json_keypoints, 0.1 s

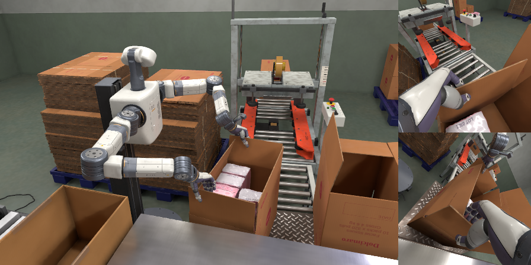R 449 -391 297, 22 -5 -97, 23 97 0, 50, tips 15 17 124, 21 88 125, 4 76 125, -13 76 121, -28 79 110. L 608 109 274, 42 -24 -87, -29 -95 12, 0, tips 16 -38 124, 21 -51 126, 5 -51 124, -12 -49 122, -28 -48 108. Base. Camera 676 -1439 1143, -19 87 -45, 98 20 -4
{"right": {"points": [422.3, -384.4, 413.8, 441.1, -425.0, 297.0, 457.5, -356.7, 297.0], "thumb": [14.9, 16.5, 124.3], "index": [20.7, 88.1, 125.3], "middle": [3.7, 75.6, 125.3], "ring": [-12.5, 76.1, 121.4], "little": [-27.7, 79.4, 109.6]}, "left": {"points": [557.4, 137.9, 379.2, 605.1, 99.4, 275.6, 611.0, 118.3, 273.2], "thumb": [15.5, -38.3, 123.8], "index": [21.1, -50.9, 125.8], "middle": [4.8, -50.6, 124.4], "ring": [-12.2, -48.7, 122.1], "little": [-27.6, -48.4, 108.5]}, "base": [0.0, 0.0, 0.000]}

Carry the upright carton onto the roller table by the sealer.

{"right": {"points": [431.4, -385.4, 414.6, 455.8, -423.9, 299.2, 470.7, -362.2, 299.2], "thumb": [14.9, 20.5, 124.3], "index": [20.7, 83.0, 125.2], "middle": [3.7, 70.6, 125.3], "ring": [-12.5, 71.1, 121.4], "little": [-27.7, 76.4, 109.6]}, "left": {"points": [557.4, 137.8, 379.6, 605.0, 99.2, 275.9, 610.7, 118.2, 273.4], "thumb": [20.6, -79.3, 99.7], "index": [18.3, -23.4, 111.0], "middle": [5.0, -43.6, 121.2], "ring": [-10.6, -39.7, 117.3], "little": [-26.8, -47.3, 107.9]}}
